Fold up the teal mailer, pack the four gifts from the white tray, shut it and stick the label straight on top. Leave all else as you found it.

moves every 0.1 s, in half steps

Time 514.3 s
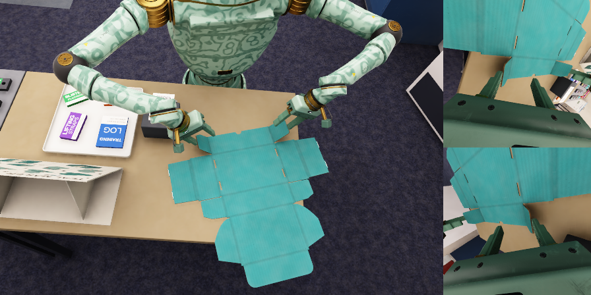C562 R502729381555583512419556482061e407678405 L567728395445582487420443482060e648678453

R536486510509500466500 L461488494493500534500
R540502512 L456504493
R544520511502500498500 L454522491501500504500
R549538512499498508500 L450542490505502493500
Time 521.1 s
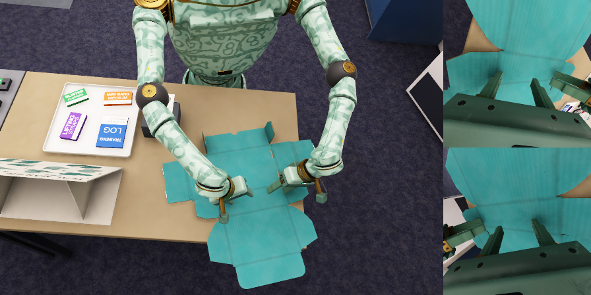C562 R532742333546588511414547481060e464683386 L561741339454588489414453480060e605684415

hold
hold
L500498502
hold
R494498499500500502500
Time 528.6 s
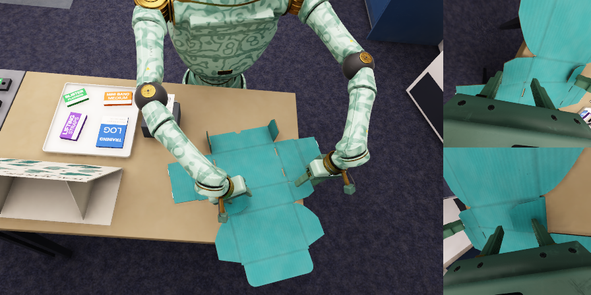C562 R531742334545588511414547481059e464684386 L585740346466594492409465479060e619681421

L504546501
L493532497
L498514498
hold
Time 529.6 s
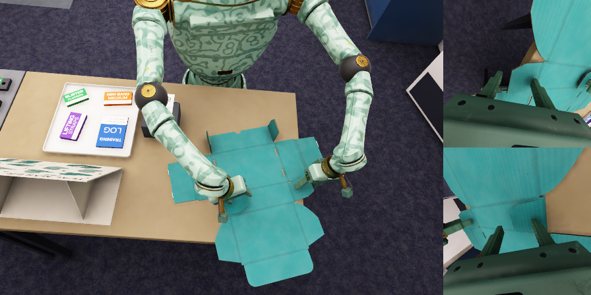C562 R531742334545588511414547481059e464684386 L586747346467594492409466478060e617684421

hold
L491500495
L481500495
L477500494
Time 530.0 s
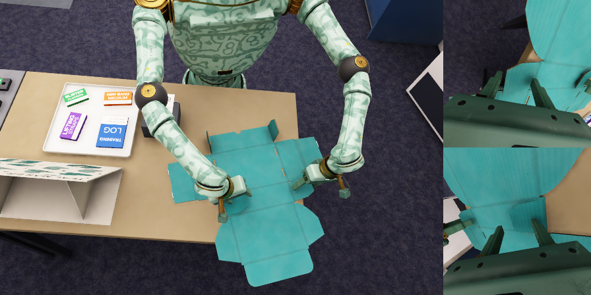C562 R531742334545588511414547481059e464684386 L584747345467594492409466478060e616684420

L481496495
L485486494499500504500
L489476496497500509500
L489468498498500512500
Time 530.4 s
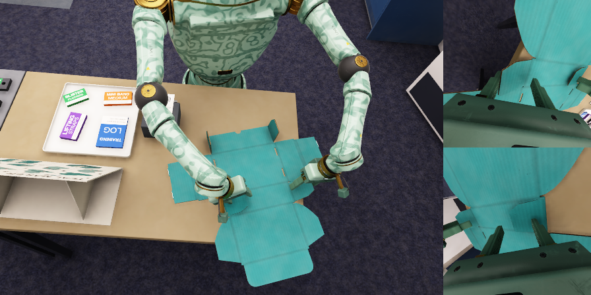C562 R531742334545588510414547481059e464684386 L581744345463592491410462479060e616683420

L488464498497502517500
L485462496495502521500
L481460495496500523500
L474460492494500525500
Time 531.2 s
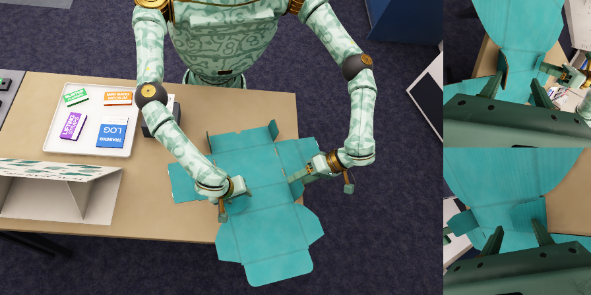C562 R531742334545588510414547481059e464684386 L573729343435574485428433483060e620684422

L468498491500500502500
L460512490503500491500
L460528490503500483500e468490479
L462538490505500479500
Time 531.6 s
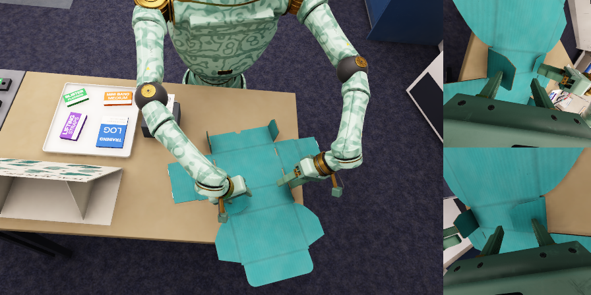C562 R531742334545588510414547481059e464684386 L565732341441579486423439482060e615684419

L466544491505500479500
L475542494504500477500
L487536496505500479500
L495526497504498487500
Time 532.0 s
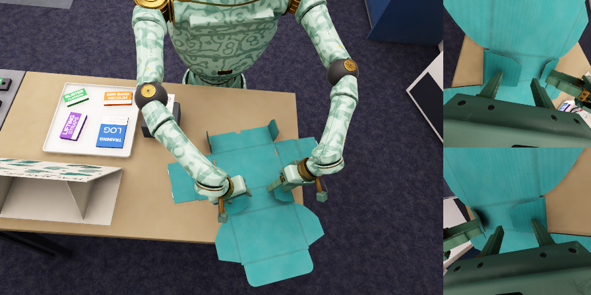C562 R531742334546588510414547481059e464684386 L560740340453588489415452480060e606683415

L498520498
L500512500500500498500
hold
hold
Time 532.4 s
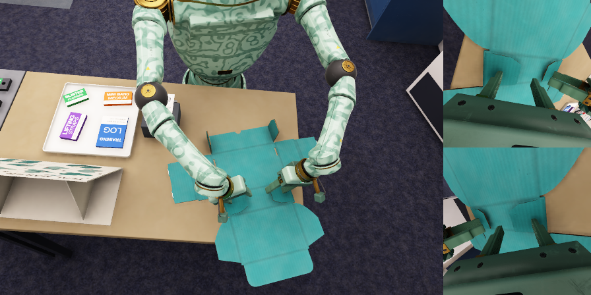C562 R531742334546588510414547481059e464684386 L560741340455588489414453480060e605683414

R483480497499500504500 L521476505501500496500
R466450493497500509500 L542446509503498491500
R454426489498500511500e468448493 L555426515504500487500
R446426493498498512500e471446495 L560428523504500485500
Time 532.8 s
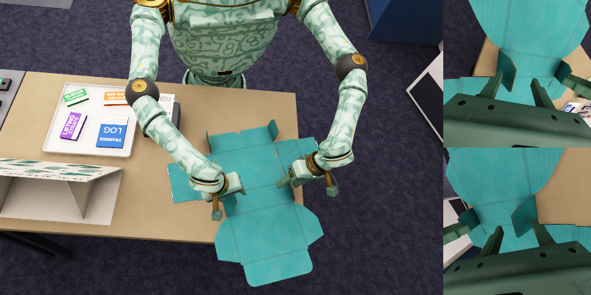C562 R524732332540591509411541480060e459678384 L569730342461592491411460479060e611677416

R433440497497498517500e459452499 L567444536504500485500
R420458507495500521500 L571466551506500485500
R403478528494500525500 L577484575506500485500e577470552
R392502548493500530500 L576498593504500485500
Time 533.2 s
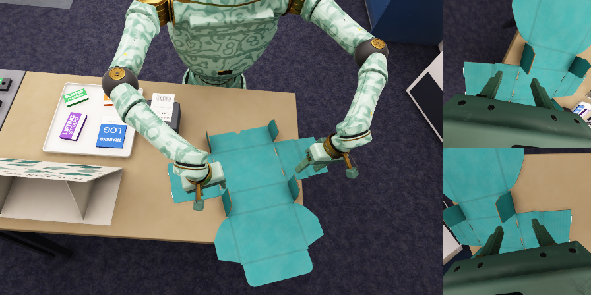C562 R509725334527596506406528479060e446669385 L582724351471595493407470478060e624670424

R387516555493500532500 L575510599504502487500
R389522554495500529500 L572522596504502489500
R406542548499500518500 L560544581
R424562541 L545564568504500497500
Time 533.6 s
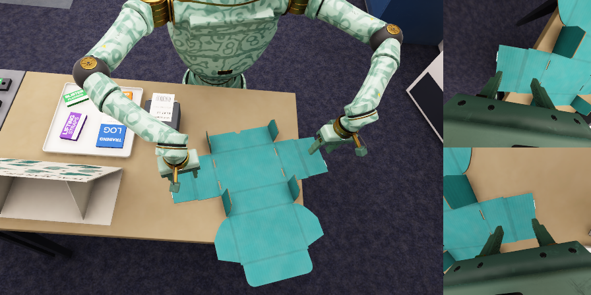C562 R484732346508600501403508478060e427667391 L598731372478597494405477478060e640670439

R454572526 L525572541
R480568513 L509568519
R495552505 L501554506
R498532502 L498536502
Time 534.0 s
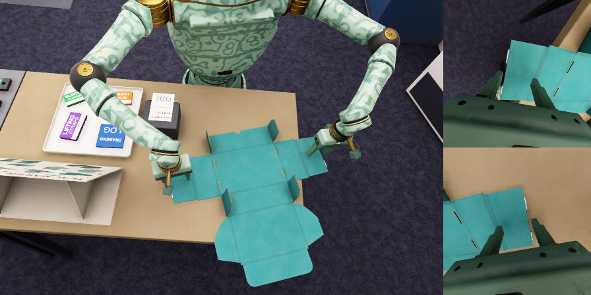C562 R480745348508600502403508478060e422674393 L600744376478597495405478477060e642676443

R500522502 L496522501
R500518502 L498516500
R500510500498500500500 L500510500
hold
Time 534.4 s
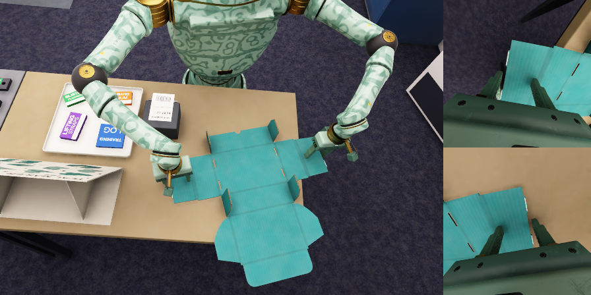C562 R480747349508600502403508478060e422676393 L600748376478597495405478477060e642678443

hold
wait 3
L500498502
hold
L500498502
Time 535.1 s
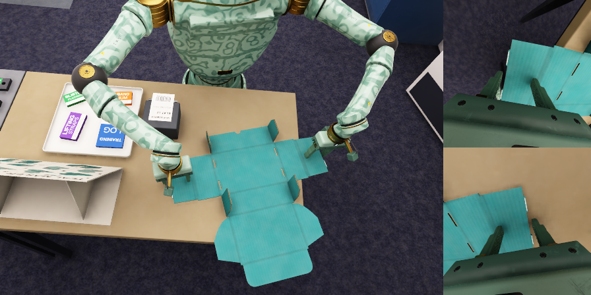C562 R480747349507600502403508478060e422676393 L600747376478597495405478477060e642678443

hold
hold
R505502503 L494500499
R511502504 L487500496
R515502508 L483500497
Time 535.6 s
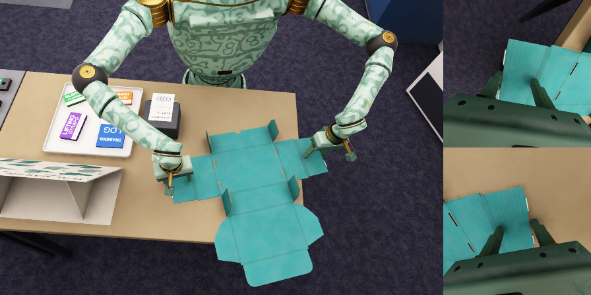C562 R481748349507600501403507478061e423675393 L598747376478598495405478477060e641678442

R517502507 L485500496
R513502506 L489498498
hold
L490498500
hold
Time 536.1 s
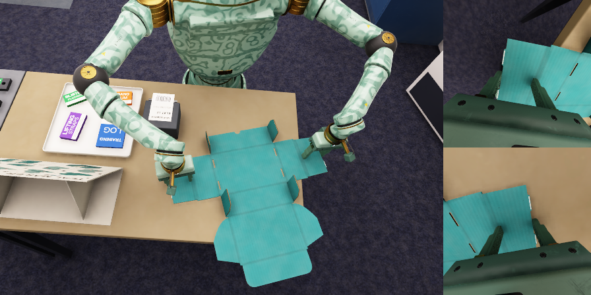C562 R481748349506600501403506478062e424675393 L597748375480598495405479477061e641678441

R513498506 L490496500
R513488506502500489500 L490488500
R513474506504500485500 L488480500499502504500
R515464506506500477500 L484472499497502509500
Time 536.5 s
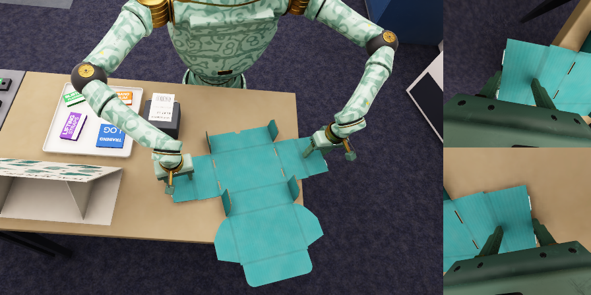C562 R482745349510599502403511478062e422675393 L598745375480598495405479478062e641677442

R517462505507498470500 L481468497496500513500
R521462507507498468500 L477464496497500517500
R524462508507500468500 L471462495495502521500
R528464508507500468500 L467464495494502525500
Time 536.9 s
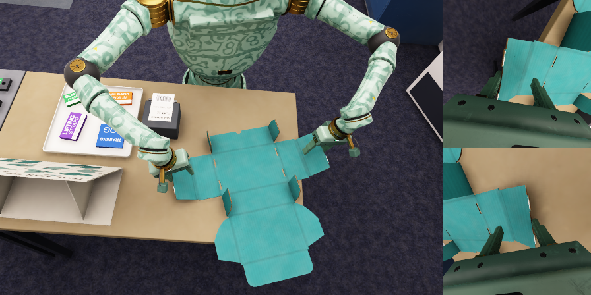C562 R485737350530595507407531479061e417674396 L594737375469595493408468478060e642676443

R530468507508500472500 L471468495494500525500
R528470508505500481500e496494501 L473470494497500517500
R530476509 L471474495497500509500e497490492
R532486509500500498500 L466480493500500500500
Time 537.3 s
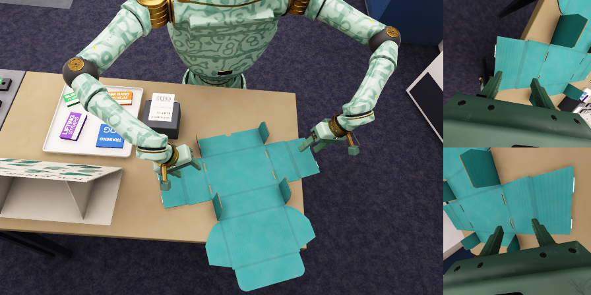C562 R491731351540591509411541480060e417674396 L588732373459591490412458479060e643675444

R534492509499500504500 L469488495501500496500
R521498507 L479494497501500496500
L494498499
R500498502
hold
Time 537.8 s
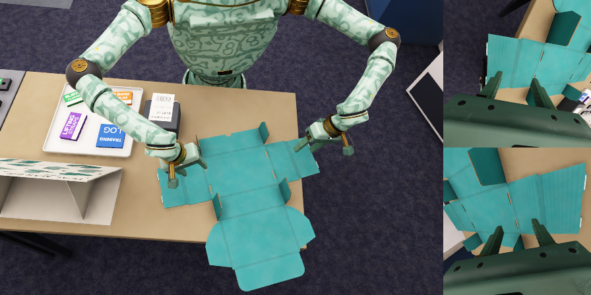C562 R495731352538592509410539480060e419673395 L584731372462592491410461479060e641674440

R496500499 L507500503
R466508493498500502500 L534506509500500498500
R435512486499500506500 L561508516501500494500
R427490488498500511500 L568488521502500489500
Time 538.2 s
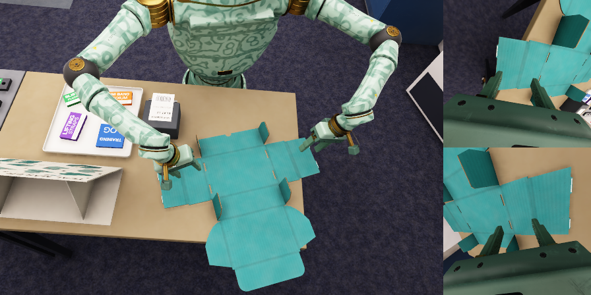C562 R488732351536593508410537479060e416673397 L591732374464593491410463479060e643674444

R442456495496500515500 L554458520504500487500
R471420509495500519500 L527426518503500483500
R499402520495500521530 L499406520505500479500
R537414526491500522500 L467412532506500477500
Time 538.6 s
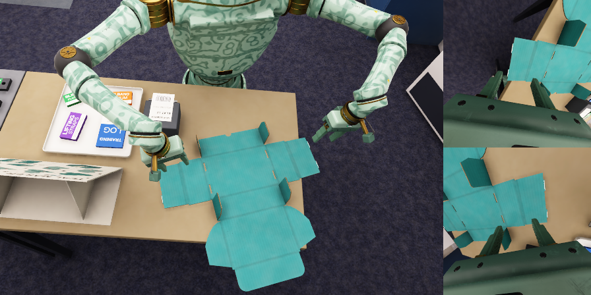C562 R481718352525597505406525479072e414664398 L598718378475596494406474478060e645666446

R569442527487502520500 L440438544509500478500
R599470522484502515500 L421468560511502482500
R614490514482502511500 L412494571512502486460
R619498511479500507500 L407504576512502488460
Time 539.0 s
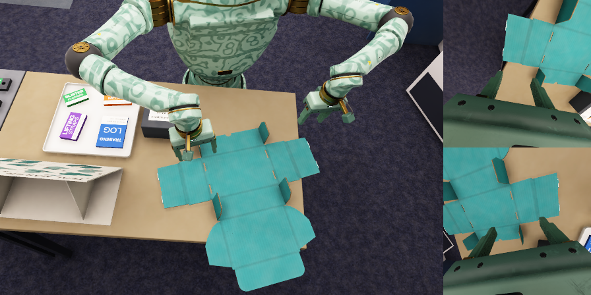C562 R497711356514599496403513478090e428656391 L585710388487599499404487477059e640656441

R621500511479500506500 L407506578512500488460
R617504511479502506500 L410508580513500490480
R607512509479502506500 L417516572511500490500
R582532507485500505500 L440538552507502495500
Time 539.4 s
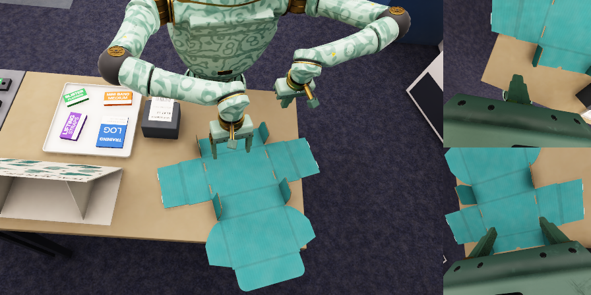C562 R524712357507597479403502478090e450653386 L564713405496600508403498477000e631650432

R554554505492500501500 L465562532504502497500
R527576502 L484578515502500500500
R508590501498500498500 L493580507
R500596500 L497556505
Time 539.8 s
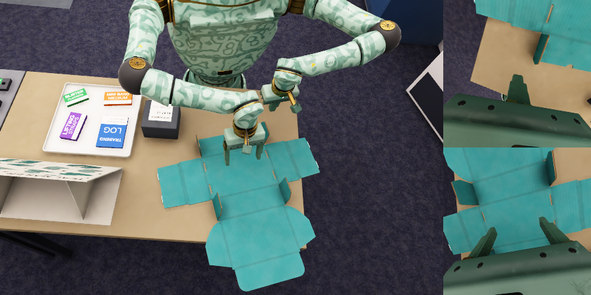C562 R531725358505597475403500478090e458661384 L559726410498599510403500477000e628658427

R500588500 L500526502
R500558502 L500508502
R498530502
R498510502
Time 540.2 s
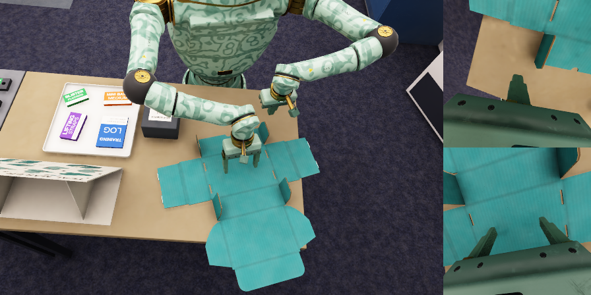C562 R531740358506597475403500478090e459669384 L559732410498599510403500477000e628661427

hold
hold
hold
R485508494 L537498476493498507500
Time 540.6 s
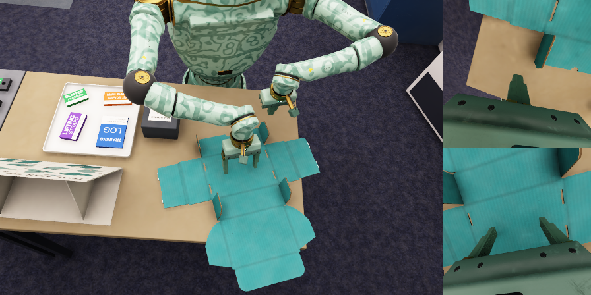C562 R531741358506597475403500478090e459670384 L560732410497599510403499477000e628661427

R468516489500498500500e474504500 L573496452486496514540
R464522488500496500500 L592498442484496517540
R466520489 L590500441484496517540
R477520494 L576504433486498512521
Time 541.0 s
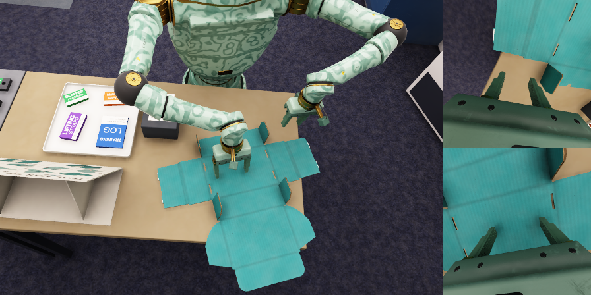C562 R524746355506597475403500476090e453671384 L579732396484599498404485475060e642666442

R489518498 L564510423489498510500
R498516500 L553518412495498507500
R500516500 L544526412497500507500
R500518500 L529538430
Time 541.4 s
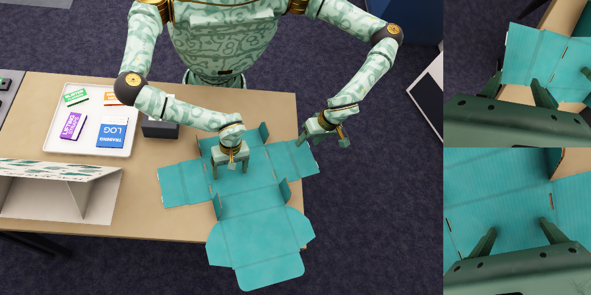C562 R523747355506596474403499476090e452673384 L589735381479598495405479475060e642671442

L515548455498500502500
L504546477
L499538492
L496530499
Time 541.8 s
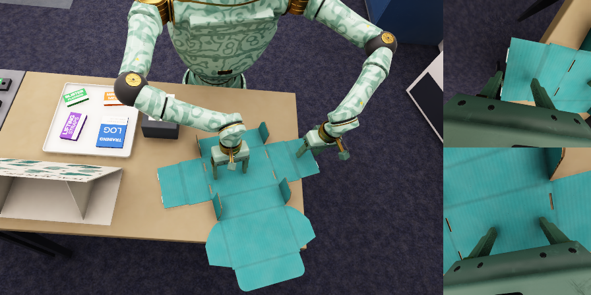C562 R523747355506596474403499476090e452673384 L591745375478597495406477476060e639677439

L496520499
L498512498
hold
hold
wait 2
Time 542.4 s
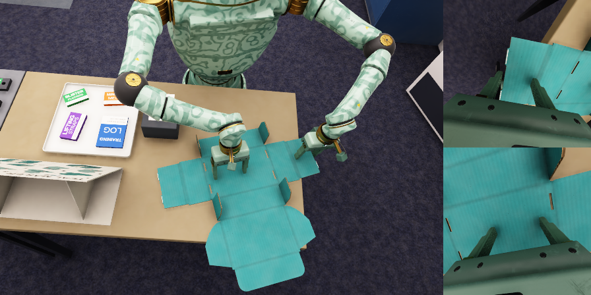C562 R523747355506596474403499476090e452673384 L590747375478597494406478476060e639678439

hold
L502500498
hold
L500500498
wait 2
L495500495
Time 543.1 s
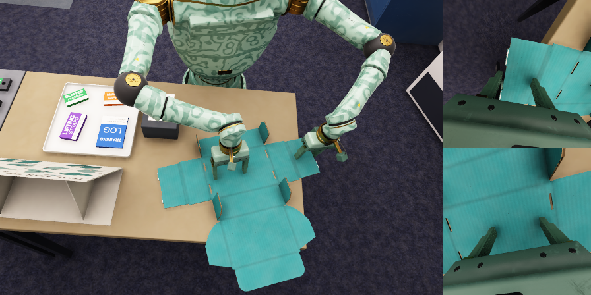C562 R523747355506596474403499476090e452673384 L591747375478597494406477475060e639678439

L491500493
L489500492
L489498494
L491490493
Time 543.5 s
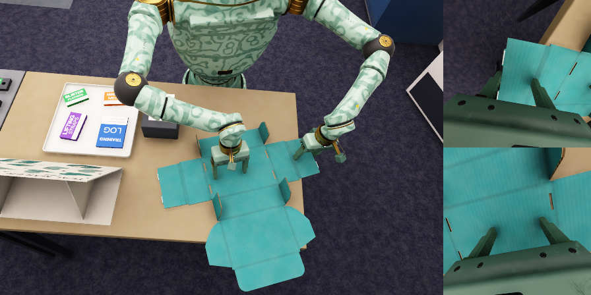C562 R523747355506596474403499476090e452673384 L589747374479598495406478475061e638678437

L489482496
L487474496499502506500
L485470494498502511500
L483466493496500515500
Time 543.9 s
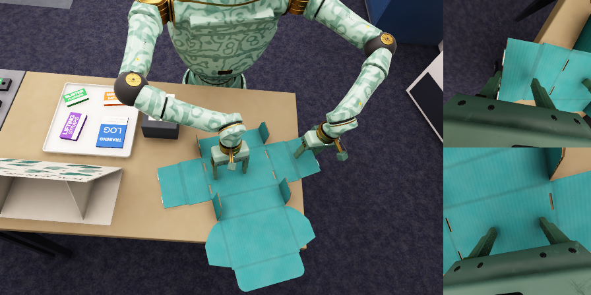C562 R523747355506596474403499476090e452673384 L588742373476597494406476476061e638676438

L479464493495500519500
L474464492493500521500
L472468492493500521500
L468472491495502517500
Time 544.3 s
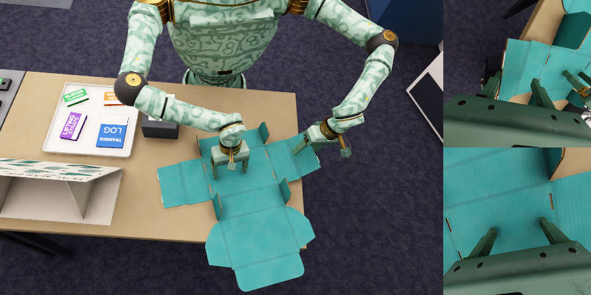C562 R523747355506596474403499476090e452673384 L584735372464593490410462477061e640676440

L464476490498502511500
L462486490500500502500
L466492489501500496500e482484475
L477498494
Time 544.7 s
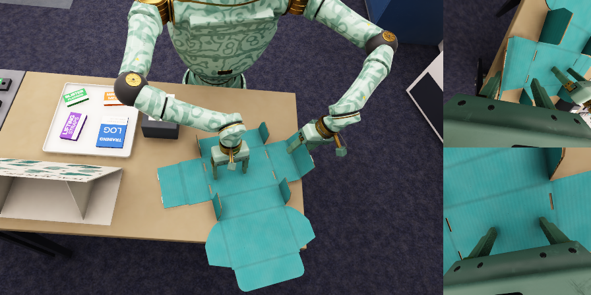C562 R523747355506596474403499476090e452673384 L577731371462592490411460477061e638674436

hold
hold
L498500498500500500500
hold
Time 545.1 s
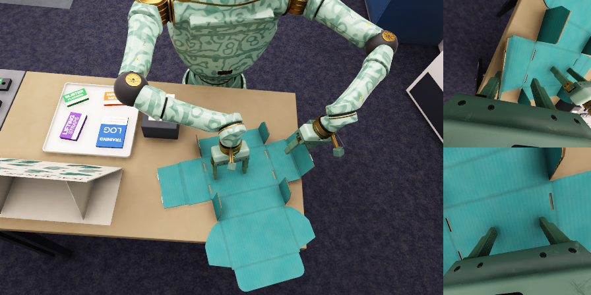C562 R523747355506596474403499476090e452673384 L576731370462592490411461477060e637673436

hold
L532508507502500500500
L563512516501500496500
L572492519503500491500
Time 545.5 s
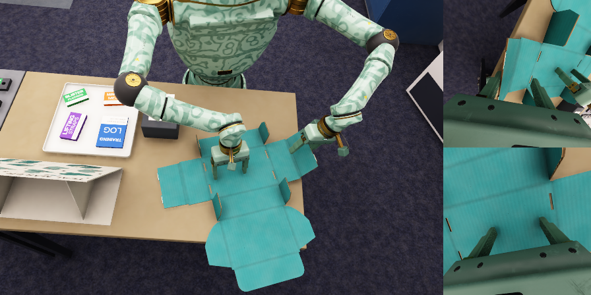C562 R523747355506596474403499476090e452673384 L583732372464593490410462477060e640674439

R500512500 L556464519504500487500
R500480500 L529430518505500483500
R494446499502498500470 L501408516505500481530
R462436492506498499500 L465408508502500477500
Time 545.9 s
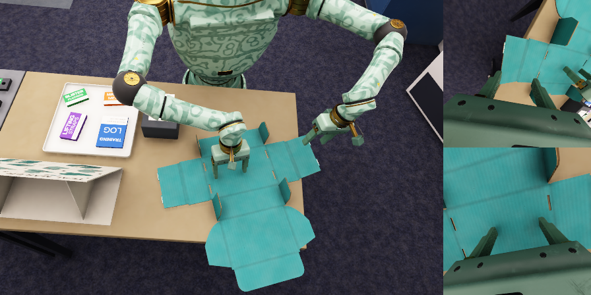C562 R523744355506597475403500476088e451670384 L590722375472596493407471476063e642665442

R425456488512500498500 L437430498500500474500
R395480479518500499500 L413464478494500475500
R382492475522500498500 L400488459486500478500
R374494476522500500500 L395498452483500481500
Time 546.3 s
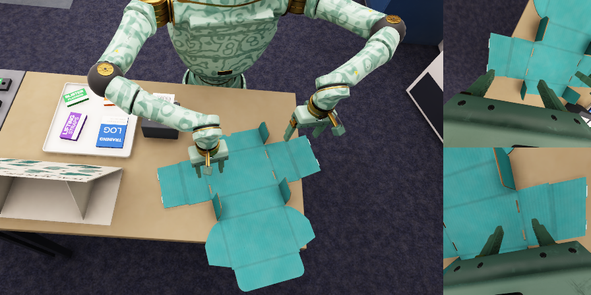C562 R503736351507599487403504476060e434667388 L573710371491599488403489476090e629655429

R377496477520498501500 L397502452483500481500
R387502478518498501500 L408512456483500483500
R399514480516500499500 L423526464483500484500
R422530484510500500500 L450548478489500492500
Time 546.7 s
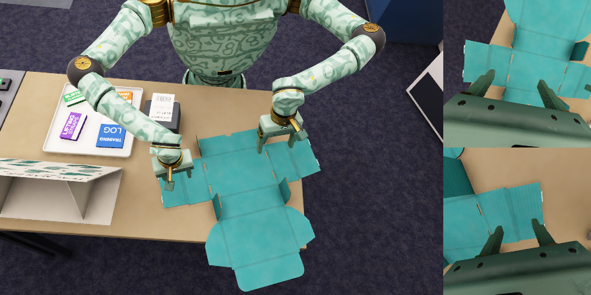C562 R479737346508600500403508476060e421669394 L554713362505597477403499477090e610653417

R445544489 L472568488
R468544491 L491586495498500500500
R483536495 L498592498
R492526499 L500592502
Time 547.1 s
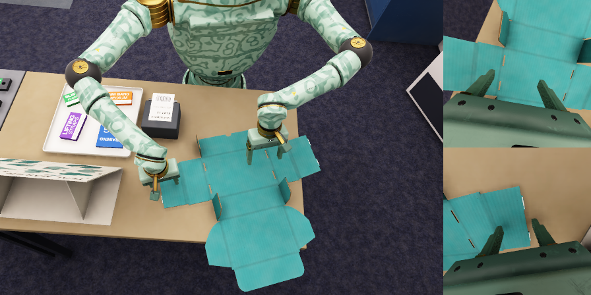C562 R471745344508600502403508475060e419674395 L550729360506597475403500477090e606663413

R500518502 L500586502
R513510504 L500554502
R523504506 L502520502
R532502509
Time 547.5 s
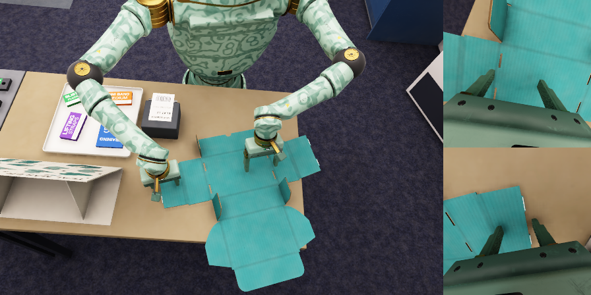C562 R472748345507600502403507476061e420675395 L550741361506597475403500477090e605670413

R534502511e515496492
R534502509e515496492 L500498500
R534502511
R536502510
